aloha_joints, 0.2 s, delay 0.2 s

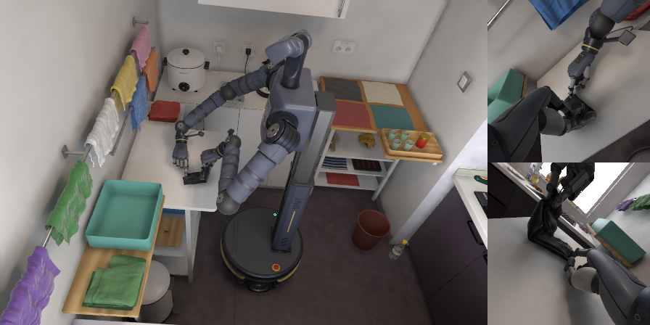R joints 46 22 -78 57 -52 50 81, 492 -7 -11, -4 37 -93, -10 92 38, 0, tips 32 78 94, 29 110 121, 5 40 64, -10 38 59, -22 37 55. L joints 37 30 -85 128 1 -96 84, 361 45 93, 2 -1 -100, -100 5 -2, 0, tips 15 -38 125, 16 -53 126, 7 -45 63, -10 -43 56, -22 -42 51. Torso joints 848. Base. Camera 257 1202 1370, -4 -69 -73, -99 -4 9
[0.651, 0.531, -1.491, 2.236, 0.024, -1.674, 1.473, 0.00, 0.015, -0.038, 0.125, 0.016, -0.053, 0.126, 0.007, -0.045, 0.063, -0.010, -0.043, 0.056, -0.022, -0.042, 0.051, 0.810, 0.386, -1.366, 0.997, -0.909, 0.881, 1.408, 0.00, 0.032, 0.078, 0.094, 0.029, 0.110, 0.121, 0.005, 0.040, 0.064, -0.010, 0.038, 0.059, -0.022, 0.037, 0.055, 0.848, 0.000, 0.000, 0.000]

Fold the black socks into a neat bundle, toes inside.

[0.599, 0.556, -1.680, 2.260, -0.345, -1.628, 1.540, 0.00, 0.019, -0.071, 0.110, 0.022, -0.021, 0.109, 0.007, -0.044, 0.063, -0.010, -0.043, 0.056, -0.021, -0.041, 0.052, 0.810, 0.387, -1.367, 0.998, -0.910, 0.881, 1.409, 0.00, 0.032, 0.078, 0.094, 0.029, 0.109, 0.121, 0.005, 0.040, 0.064, -0.010, 0.038, 0.059, -0.022, 0.037, 0.055, 0.848, 0.000, 0.000, 0.000]
